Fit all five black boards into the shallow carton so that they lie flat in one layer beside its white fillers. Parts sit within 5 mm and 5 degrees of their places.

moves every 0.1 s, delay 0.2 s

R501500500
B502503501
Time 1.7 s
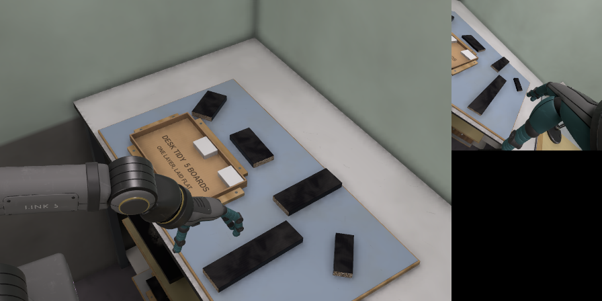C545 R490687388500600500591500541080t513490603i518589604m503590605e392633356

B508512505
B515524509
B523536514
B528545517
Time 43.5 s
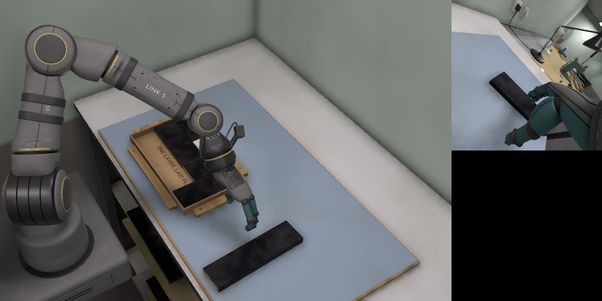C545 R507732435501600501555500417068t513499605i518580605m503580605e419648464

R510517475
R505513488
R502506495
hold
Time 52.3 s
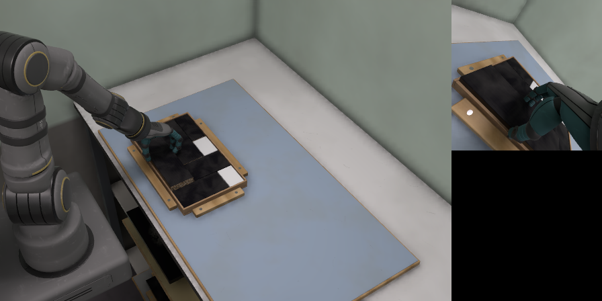C545 R458740491500600499585500552053t513506605i518572605m503572605e416632432

Rt500499500i500499500m500499500
Ri500501500m500501500
Rt500499500i500502500m500502500
Rt500499500i500502500m500502500
Rt500495500i500506500m500506500
Rt500496500
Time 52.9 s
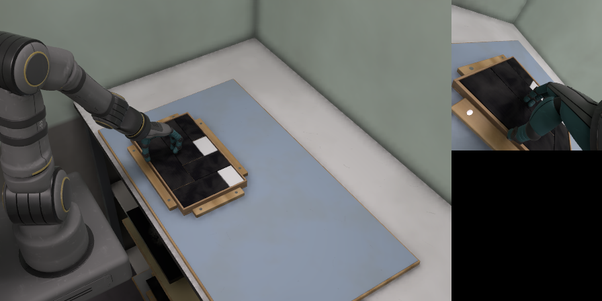C545 R458740491500600499585500552057t513504605i518573605m503574606e416632432

hold
hold
hold
R501493500
R502482500
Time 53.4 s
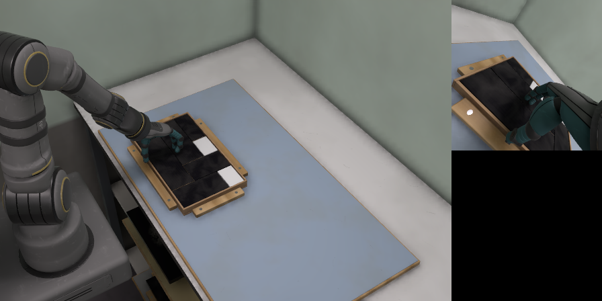C545 R458740491500600499585500552066t513500605i518579605m503579606e416632432

R503467499
R506456498
R508451496
R512452495e506501455
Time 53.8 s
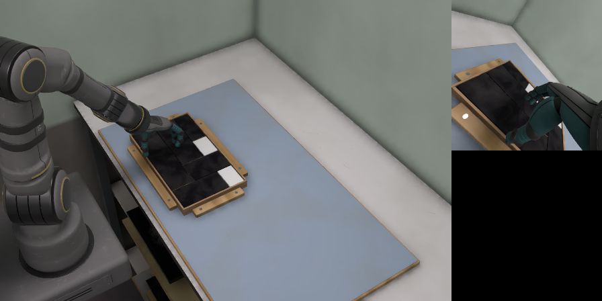C545 R459733491501600500585500552066t513500605i518579605m503579606e416631427

R514457494
R515464494
R513475495
R508485497
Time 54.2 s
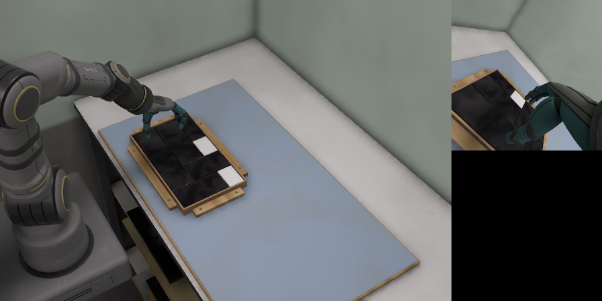C545 R462718489500600500585500552066t513500605i518579605m503579606e417631412

R504494499
hold
hold
hold
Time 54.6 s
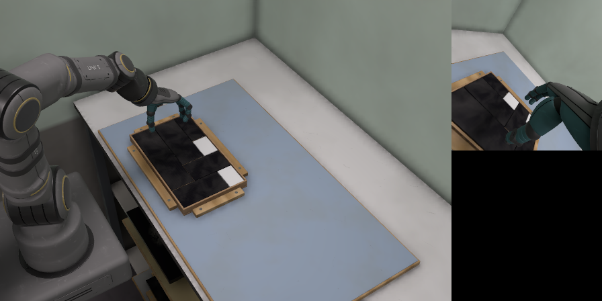C545 R465713488500600499585500552066t513500605i518579605m503579606e418632407

hold
R501500500
hold
hold
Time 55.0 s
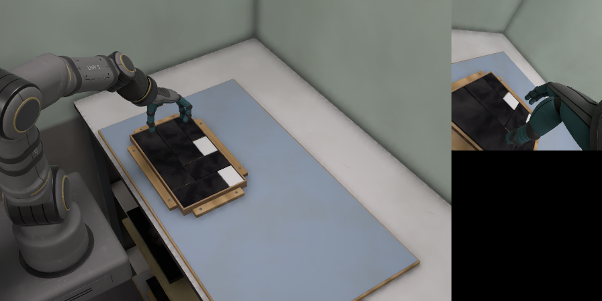C545 R465713488500600499585500552066t513500605i518579605m503579606e418632407

R501500500
hold
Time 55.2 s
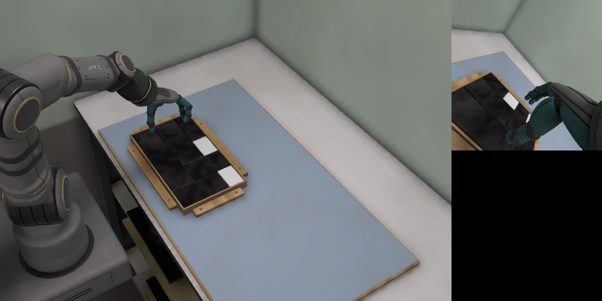C545 R465713489500600499585500552066t513500605i518579605m503579606e418631407

hold
R501500500
done
